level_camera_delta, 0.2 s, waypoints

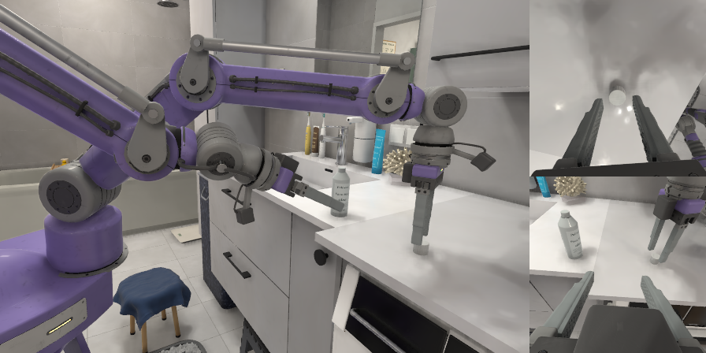R 116 184 574, 78 46 42, 47 0 -88, 68. L 302 244 554, 0 100 0, -61 0 -79, 42. Camera 283, 0 24 97, 100 -1 0

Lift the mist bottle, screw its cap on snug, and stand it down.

R500500500500500500500 L503522498
